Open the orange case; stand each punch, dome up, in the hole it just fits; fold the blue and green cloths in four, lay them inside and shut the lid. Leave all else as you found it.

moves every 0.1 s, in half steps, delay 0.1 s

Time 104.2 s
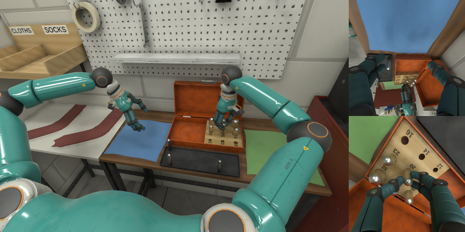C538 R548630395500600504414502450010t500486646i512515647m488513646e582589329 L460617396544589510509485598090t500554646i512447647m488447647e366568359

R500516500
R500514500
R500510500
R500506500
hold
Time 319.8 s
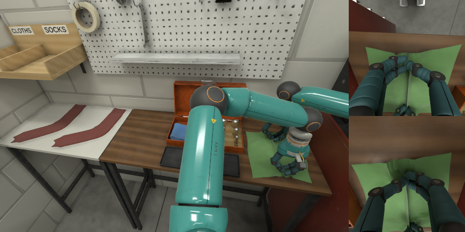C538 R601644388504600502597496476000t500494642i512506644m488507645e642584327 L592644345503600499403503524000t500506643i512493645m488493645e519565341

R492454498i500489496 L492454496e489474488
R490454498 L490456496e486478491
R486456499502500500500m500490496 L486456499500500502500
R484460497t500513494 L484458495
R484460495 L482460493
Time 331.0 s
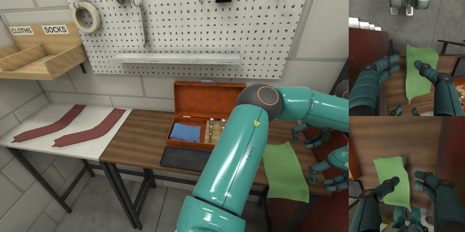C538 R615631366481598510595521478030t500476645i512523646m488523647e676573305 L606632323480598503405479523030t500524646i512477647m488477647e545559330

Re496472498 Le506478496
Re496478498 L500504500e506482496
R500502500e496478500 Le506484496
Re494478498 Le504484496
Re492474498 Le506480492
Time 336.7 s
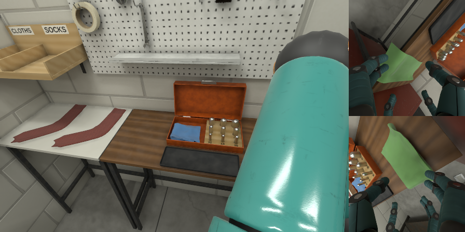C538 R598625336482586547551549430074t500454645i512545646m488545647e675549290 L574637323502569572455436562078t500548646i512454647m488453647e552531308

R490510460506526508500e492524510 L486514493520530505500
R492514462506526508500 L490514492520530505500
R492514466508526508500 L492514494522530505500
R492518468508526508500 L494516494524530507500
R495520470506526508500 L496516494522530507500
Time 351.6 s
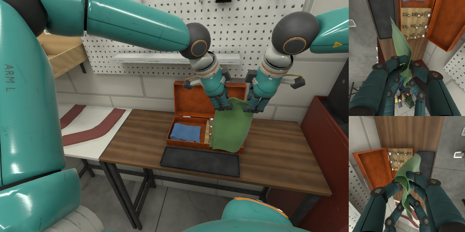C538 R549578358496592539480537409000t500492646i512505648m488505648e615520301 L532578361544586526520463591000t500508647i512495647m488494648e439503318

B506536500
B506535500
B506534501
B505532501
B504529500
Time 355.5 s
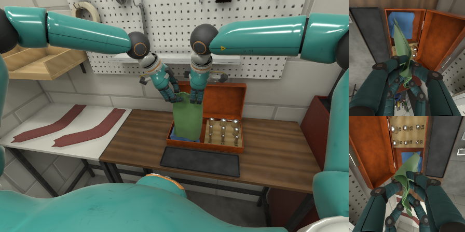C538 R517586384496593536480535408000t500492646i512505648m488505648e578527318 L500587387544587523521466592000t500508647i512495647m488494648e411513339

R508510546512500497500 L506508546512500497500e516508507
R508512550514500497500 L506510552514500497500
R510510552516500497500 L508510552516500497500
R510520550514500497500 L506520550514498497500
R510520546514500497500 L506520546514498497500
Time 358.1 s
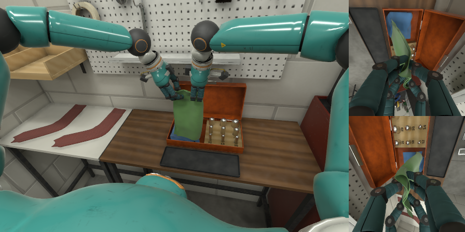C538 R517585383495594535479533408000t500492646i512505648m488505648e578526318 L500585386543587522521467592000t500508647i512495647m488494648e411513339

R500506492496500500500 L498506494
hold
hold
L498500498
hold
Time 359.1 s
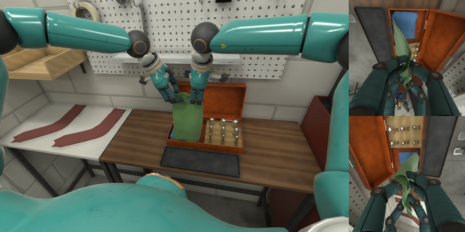C538 R516585382495594533479531407000t500492646i512505648m488505648e578527318 L499586385543588520521469593000t500508647i512495647m488494648e411513339

hold
hold
hold
hold
hold
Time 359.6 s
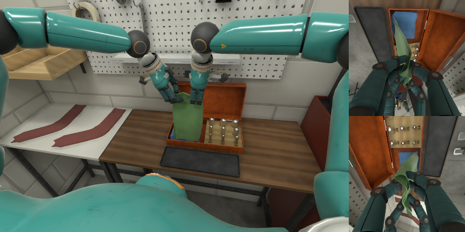C538 R516585382495594533479531407000t500492646i512505648m488505648e578527318 L499586385543588520521469593000t500508647i512495647m488494648e411513339

hold
hold
hold
hold
hold
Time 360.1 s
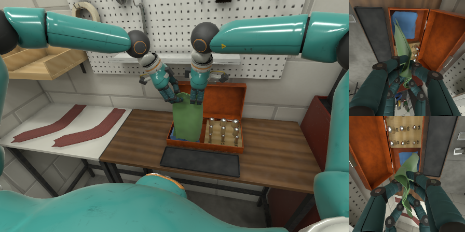C538 R516585382495594533479531407000t500492646i512505648m488505648e578527318 L499586385543588520521469593000t500508647i512495647m488494648e411513339

hold
hold
hold
hold
hold
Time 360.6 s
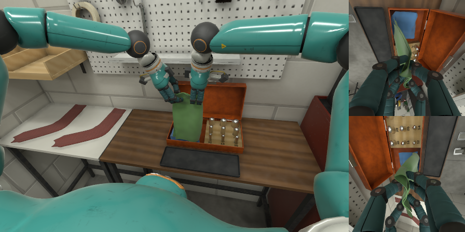C538 R516585382495594533479531407000t500492646i512505648m488505648e578527318 L499586385543588520521469593000t500508647i512495647m488494648e411513339

hold
hold
hold
hold
hold
hold
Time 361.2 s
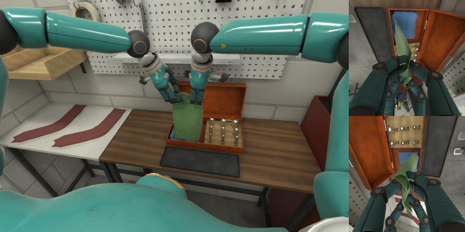C538 R516585382495594533479531407000t500492646i512505648m488505648e578527318 L499586385543588520521469593000t500508647i512495647m488494648e411513339

hold
R502512502 L498512502e510496500
R502524504 L498524504e510502504
R504528510502500500500 L500526510e506510508
R505526518504500500500 L501526518504500500500e506514510
R506520532508500498500 L504518532510500500500
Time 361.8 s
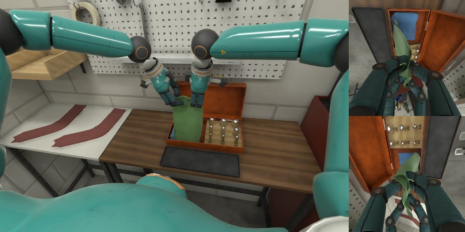C538 R517590384495594534479532408000t500492646i512505648m488505648e579529319 L500591387544588521521468592000t500508647i512495647m488494648e413515340

R508516542512500497500 L506514542512498497500
R510520548514500497500 L506518548512498497500
R510522552514500497500 L506520552514500497500
R508524552512500497500 L506524552514500497500e519520513
R508528550510500498500 L506528550510500498500e521524515
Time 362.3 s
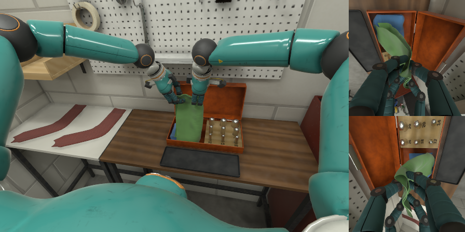C538 R519595395497590543480542411000t500492646i512505648m488505648e576532321 L502595398545584530520458589000t500508647i512495647m488494648e415519343

R510532546508500498500 L506532546508500500500
R508538542506500498500 L506538542506500500500
R508542538e485522513 L506540538
R508548532 L504546532
R505546526 L503546526
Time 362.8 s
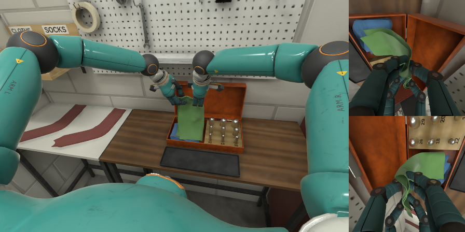C538 R521604406498588547481546413000t500492646i512505648m488505648e572539326 L504605410546582534520454586000t500508647i512495647m488494648e420528348

R505548520498500502500 L503546520498500500500
R505544516496500502500 L501540516496500500500
R502538510 L500536510496498500500e512526507
R502522506 L500522504
R502508502500500500500
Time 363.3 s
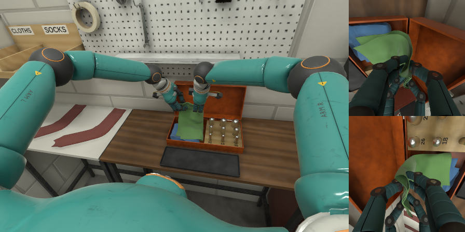C538 R521616411498589545481544412000t500492646i512505648m488505648e569547329 L504616414546583532519456588000t500508647i512495647m488494648e424539351

hold
hold
hold
hold
R501502488 L500502490
R501504476 L499504478
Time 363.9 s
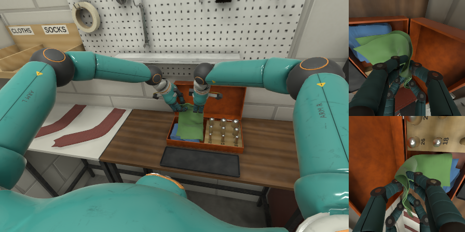C538 R521616410498589545481544412000t500492646i512505648m488505648e570547328 L504616413546583532519456588000t500508647i512495647m488494648e424538351

R501510472 L499510472
R501518470 L499516470
R500526468 L497524470
R500528468502500500500 L499528470502500500500e516478493
R501532470504500500500 L501532472504500500500
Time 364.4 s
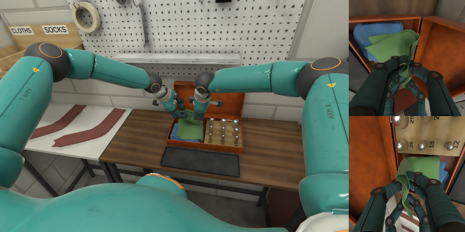C538 R521621402498589546481545413000t500492646i512505648m488505648e574547327 L504622405546583532519455587000t500508647i512495647m488494648e425534350

R503536472504500500500 L499534474506500500500
R501540476504500498500 L497538478506500500500e530490495
R501538482504502498500 L499538484504500500500e532498496
R499538488504502500500e500514502 L497538488502500500500e528504499
R500536492504500500500 L498536492504500500500e498524508
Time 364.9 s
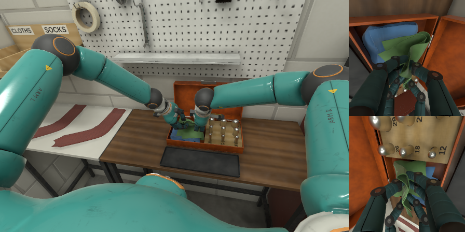C538 R521630397499587550481548415000t500492646i512505648m488505648e576550326 L504631400546581536519452585000t500508647i512495647m488494648e432531348

R500524496 L498522496
hold
L498500502
R502500498
hold
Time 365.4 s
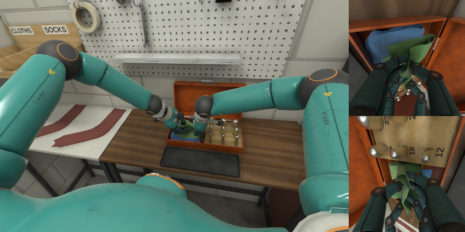C538 R521634396499586551481550415000t500492646i512505648m488505648e576552326 L504634399547581537519450585000t500508647i512495647m488494648e432534349

hold
R500500500 L498500500
R500498500m500482491 L498498500t500478488e482508505
Rt500513492i500491494m500490494 L498498500t500486492i500508495m500510494e480510505
R500496498t500496497i500506498m500506498 L498496500t500503497i500493498m500495497
R500488494t500485499i500517499m500516499 L498486496t500515499i500483500m500484499
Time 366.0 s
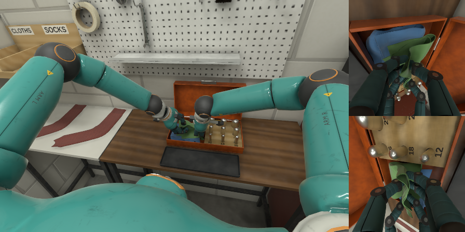C538 R521634396499586551481550415000t500492646i512505647m488505648e576552327 L504635398546581536519450585000t500508647i512495647m488494648e429536350

R499482488t500483500i500519500m500518500 L497482488t500518499i500482500m500483499e476496499
R495472484t500486501 L499472484t500515501i500486501e472490497
R495466482t500494500i500506500m500507500 L497468482t500506500i500494500m500494500e480478493
R497460478t500499500m500502500 L497460478e485466489
R497456478 L499454478e487460487
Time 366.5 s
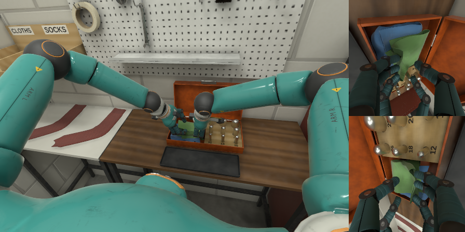C538 R520627392499586551481550415031t500475645i512523646m488523647e579547324 L503628395546581537519450585031t500525645i512477646m488477646e424531349

R497470488 L499470486e494474490
R498492496 L498492496e500490496
L500498502500500498500e500496498
hold
hold
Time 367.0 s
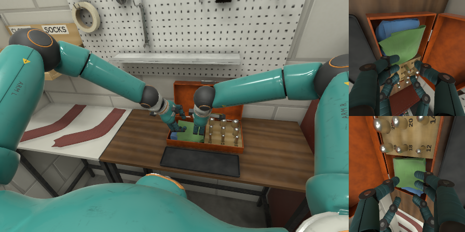C538 R520622389499586551481550415030t500476645i512523646m488523647e579544323 L502622393547580537519450585031t500524645i512477646m488477646e423527347

R536486490510494500500t500503500i500496500m500496500 L480488505508504500500t500497500i500504500m500504500
R569472483518488499500t500504500m500495500 L463478512518506497500t500496500
R583470482522486501500t500504500i500496500m500495500e583484432 L459474514522508495500t500496500i500505500m500505500
R579474486522486501500t500504500i500496500m500495500 L461476516522508495500t500496500i500505500m500505500
R576476490520486499500t500504500i500496500m500495500 L461476522522508495500t500496500i500505500m500505500
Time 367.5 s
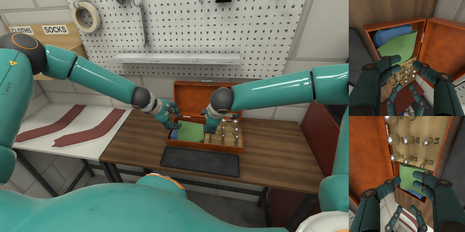C538 R534617387494579562488561421022t500480645i512519646m488519647e596542310 L495618395551574544522439577023t500521645i512481646m488481646e408530347

R576478494520486499500t500504500i500496500m500495500 L463478526522508495500t500496500i500505500m500505500
R574480498522486501500t500504500i500496500m500495500 L467480528522506495500t500496500i500505500m500505500
R572482503522486501500t500504500i500496500m500495500e543500434 L471482527520508495500t500496500i500505500m500505500
R568482507520486501500t500504500i500496500m500495500e535502440 L473484531520508495500t500496500i500505500m500505500
R565482511522488501500t500504500i500496500m500495500e531510444 L476484535522508493500t500496500i500505500m500505500
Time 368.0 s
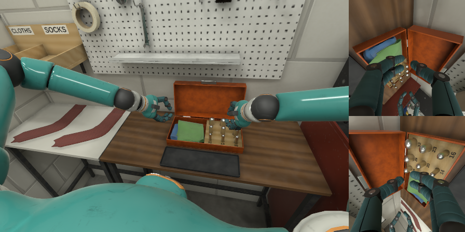C538 R554610386485565575498575434010t500486645i512514646m488512647e610542291 L486611403557562554524424561010t500515645i512488647m488488647e393537344

R561490515522488501500t500504500i500496500m500495500e526520455 L478488535522508495500t500496500i500505500m500505500
R559486521522486501500t500504500i500496500m500495500e524524457 L482484539522508495500t500496500i500505500m500505500
R557490523520486501500t500504500i500495500m500496500e520536465 L486490541520508495500t500496500i500504500m500504500
R553490528522486501500t500504500i500495500e517540473 L488488543522508495500t500496500i500503500m500503500
R548490532522486499500t500504500i500495500e511542483 L490488545522508495500t500496500
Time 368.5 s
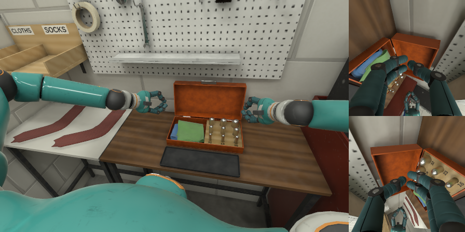C538 R570607392475549583505587451000t500492645i512508647m488505647e616550281 L481607413564547560524413543000t500509645i512495647m488495647e385548343

R542494534522488499500t500505498i500496498m500494498 L492492546520506495500t500495498i500505498m500505498
R538492540522488501500t500514493i500490495m500488494 L498488548522508493500t500487493i500512494m500512494
R534498542520488501500t500522487i500483491m500482490 L502496548522508495500t500479487i500518490m500518490
R528494549518488501500t500516491i500488494m500487493 L504494550518506495500t500485492i500513494m500513494
R523494553514492499500t500508496i500494498m500492497 L508492552514504495500t500492496i500507497m500507497
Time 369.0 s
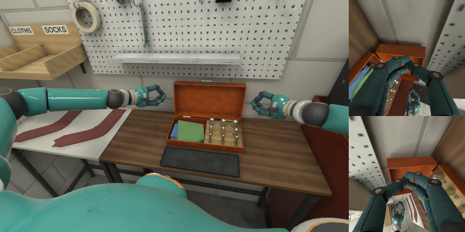C538 R581605402464532588510595469000t500498643i512502645m488502645e616561284 L481605427571532563522405523000t500503643i512499645m488499645e385563344

R515494557508496500500t500500499i500499500m500498499e478502551 L513494553t500499500i500501500m500501500
R509494560t500498501i500502501m500501500e471486559 L517494553t500502500i500499500m500499500
R503494564t500498500e465482566 L521492553t500501500i500499500m500499500
R499494564e461486564 L522492551
R498502540e474494541 L514502531
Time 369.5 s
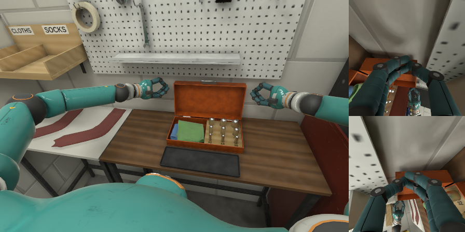C538 R583603417461528588511596475000t500495644i512504646m488503646e609559296 L484602440572527564520404518000t500506644i512498646m488498646e395566348

Re491496512
hold
Rt500501500m500499500
hold
R500500502
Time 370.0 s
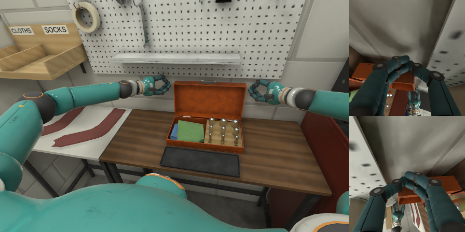C538 R583603422461528588511596474000t500495644i512504646m488503646e606558301 L486602444572528564520404519000t500506644i512497646m488497646e399567350

Ri500499500 L500500502
R502498502 L502500502
Li500501500m500501500
hold
hold
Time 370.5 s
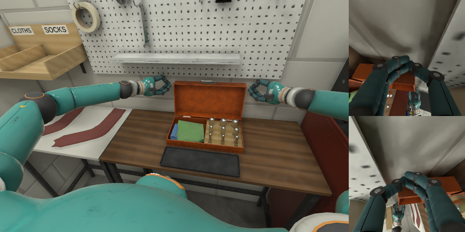C538 R583603422461528588511596474000t500495644i512504646m488503646e606558302 L486603444572528564520404519000t500506644i512497646m488497646e400567350

Lt500499500
R496500500 L504500498
R490500500t500501500m500498499 L510500498
R486500503 L514500497
R486500503e496496506 L512500497
R488500503e496494506 L510500498
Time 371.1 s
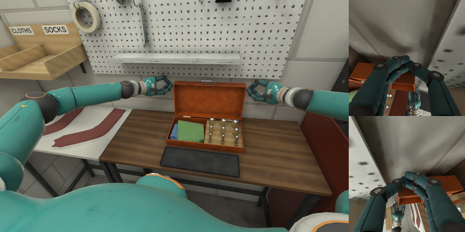C538 R581603422462528588511596474000t500495644i512504646m488503646e605558302 L488603444572528564520404519000t500506644i512497646m488497646e401567350

R490500502e498498504 L508500498
R488500503e498502502 L506500500
R486498503m500499500e498502502 L504500500
Re498502502
Rm500499500
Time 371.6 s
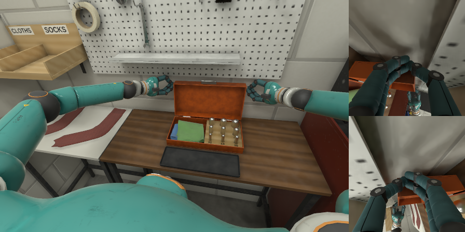C538 R581603423462528588511596474000t500495644i512504646m488503646e605558302 L490603443572528564520404519000t500506644i512497646m488497646e402567350

hold
L502500500
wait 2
R490500502 L506500498
R492498498 L506500496
R490496494 L504498492
R487496489 L501496484500502502500
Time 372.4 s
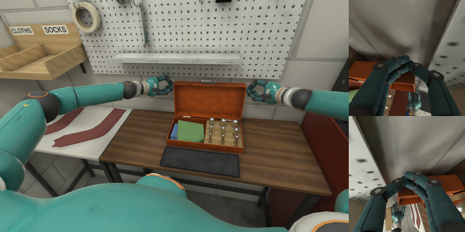C538 R581602422462528588512596474000t500495644i512504646m488503646e606558302 L490603443571528564520404519000t500506644i512497646m488498646e401566350

R487494483 L501494478
R485492475500498500500 L499494472
R484492469498498500500 L498494466498502500500
R482494465498498500500 L498496462
R482496461498498500500 L496496458498500502500
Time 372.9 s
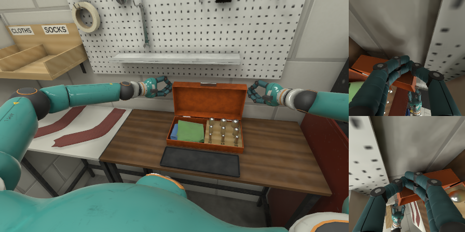C538 R579601416462529588512596473000t500495644i512504646m488503646e609556297 L489601437571529564522404519000t500506644i512497646m488498646e396563349

R482498459498498500500 L496500456496500502500
R482500459498498500500 L496502456
R484502469 L498504464498502502500
R489500484
R492498496500498500500
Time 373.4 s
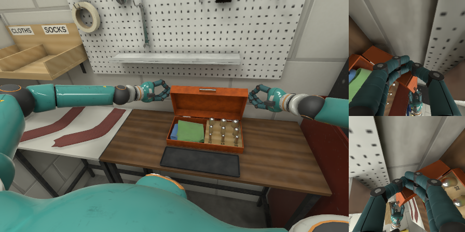C538 R577601406463531587512595471000t500495644i512504646m488503646e614556287 L487601427570531564523405521000t500506644i512497646m488498645e389558346

hold
R492500500
R490502494 L504502490
R487504483 L501504480
R487506471498498500500m500498500 L500508468
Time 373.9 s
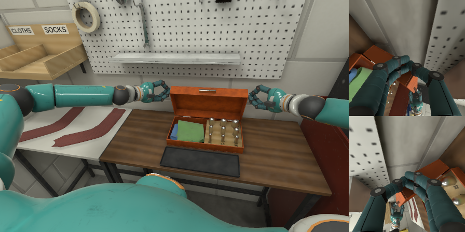C538 R577601405463531587513595471000t500495644i512504646m488503646e614556287 L486601426571531564523405521000t500506644i512497646m488499645e389558346

R484508465 L498510462498502502500
R484512461498498500500 L498514458
R482516459498498500500 L498518456498500502500m500499501
R482520459498500500500 L498522454496500502500
R484524459498498500500 L498526456496502502500t500500499
